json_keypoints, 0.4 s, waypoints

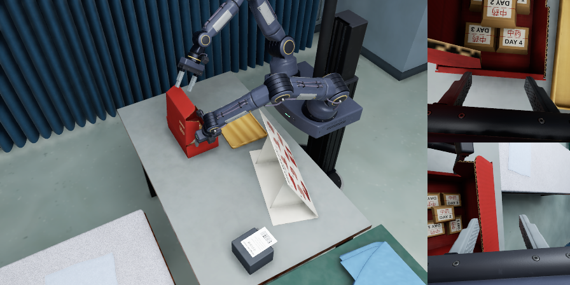R 615 -146 1093, 61 31 -73, 76 2 65, 60. L 594 -1 865, 1 -44 -90, -100 -1 0, 79. Base. Camera 1046 1159 2132, -27 -64 -72, -89 44 -6
{"right": {"points": [541.2, -183.2, 1180.7, 584.2, -146.5, 1067.5, 645.1, -145.2, 1119.4]}, "left": {"points": [593.7, 52.2, 973.0, 544.7, -0.9, 865.1, 644.2, -0.1, 865.4]}, "base": [0.0, 0.0, 0.000]}

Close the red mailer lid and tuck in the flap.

{"right": {"points": [621.7, -156.5, 1216.9, 614.8, -129.6, 1093.5, 691.8, -128.1, 1115.5]}, "left": {"points": [592.1, 50.6, 964.3, 542.4, -0.7, 855.7, 642.1, -0.2, 855.6]}, "base": [-0.2, 0.1, 0.000]}
